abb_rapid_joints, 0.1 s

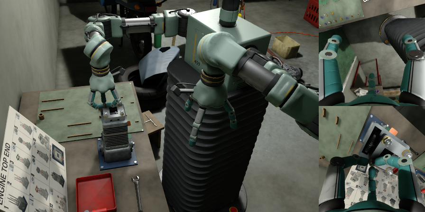R joints 89 24 -79 99 -133 125 138, 492 -85 236, 0 0 -100, 30 95 0, 17, tips 0 -17 132, 14 8 133, -14 9 133. L joints 125 63 -90 123 -109 135 -75, 338 302 386, 0 0 -100, 0 -100 0, 142, tips 0 82 147, 71 -41 147, -71 -41 147. Torso joints 383. Base. Camera 790 778 971, -41 -66 -63, -86 51 3
T_ROB_R: MoveAbsJ [89.3,24.3,-79.2,98.6,-133.4,125.5,137.6], vmax, fine, tool0;
T_ROB_R: g_MoveTo 17.5;
T_ROB_R: Set_thumb [0.0,-17.2,131.8];
T_ROB_R: Set_index [14.3,8.1,132.8];
T_ROB_R: Set_middle [-14.2,8.6,132.9];
T_ROB_L: MoveAbsJ [125.1,62.9,-90.4,123.3,-109.1,134.5,-75.1], vmax, fine, tool0;
T_ROB_L: g_MoveTo 142.1;
T_ROB_L: Set_thumb [0.0,82.0,146.6];
T_ROB_L: Set_index [71.1,-41.0,146.5];
T_ROB_L: Set_middle [-71.1,-41.0,146.5];
Set_torso [383.3];
Set_base [0.0,0.0,0.0];

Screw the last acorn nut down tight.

T_ROB_R: MoveAbsJ [92.8,24.7,-84.4,98.7,-127.0,119.0,106.9], vmax, fine, tool0;
T_ROB_R: g_MoveTo 19.4;
T_ROB_R: Set_thumb [0.0,-18.2,132.8];
T_ROB_R: Set_index [15.5,8.8,132.8];
T_ROB_R: Set_middle [-15.9,8.9,132.7];
